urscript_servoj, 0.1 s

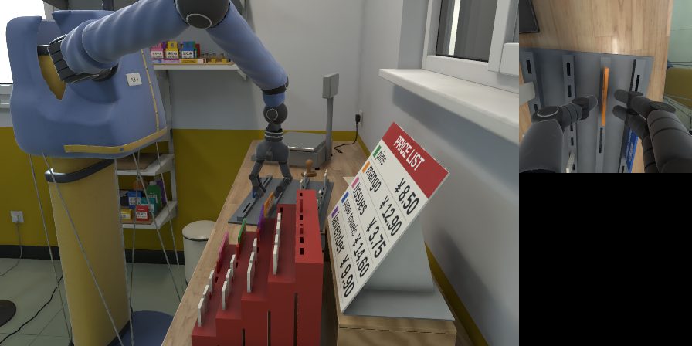R joints 108 26 -125 115 -59 8 -6, 648 -95 95, -8 1 -100, -100 -1 8, 26, tips 0 -25 176, 15 23 178, -15 23 178. Torso joints 833. Base. Camera 950 -1421 586, -23 92 -30, 97 24 -1
servoj([1.8895, 0.4515, -2.1826, 2.0035, -1.0327, 0.1466, -0.0962])
rq_move(212)
set_thumb([0.000, -0.025, 0.176])
set_index([0.015, 0.023, 0.178])
set_middle([-0.015, 0.023, 0.178])
set_torso([0.833])
set_base([0.000, 0.000, 0.0000])

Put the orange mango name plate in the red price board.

servoj([1.8752, 0.4401, -2.1870, 1.9974, -1.0335, 0.1286, -0.0919])
rq_move(229)
set_thumb([0.000, -0.020, 0.176])
set_index([0.015, 0.017, 0.178])
set_middle([-0.015, 0.018, 0.178])
set_base([0.000, 0.000, 0.0001])
